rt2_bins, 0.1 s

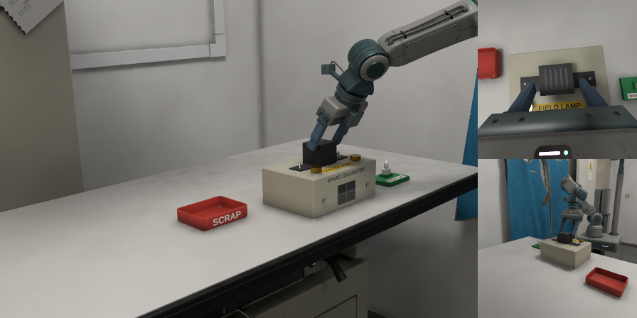R 613 16 147, 52 -7 -85, -14 -99 0, 78. Camera -75 1117 431, 64 -73 -24, -76 -65 -4

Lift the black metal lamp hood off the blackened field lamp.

0 132 128 123 127 128 128 75
